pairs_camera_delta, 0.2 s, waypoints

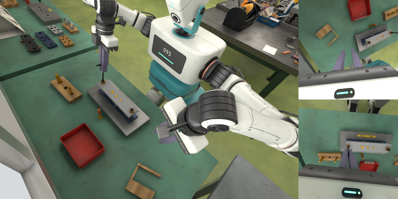R -207 -141 707, -23 70 68, 62 64 -44, 6. L 36 115 504, -33 37 87, -47 -86 19, 26. Base. Camera 647, 12 -64 -76

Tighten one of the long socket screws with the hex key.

R: position x=+0 y=+3 z=+0 rotation rx=+2.1 ry=+1.7 rz=-1.1 grip=-6 | L: position x=+0 y=+0 z=+0 | base forward=+0 left=+0 turn_left=+0.0
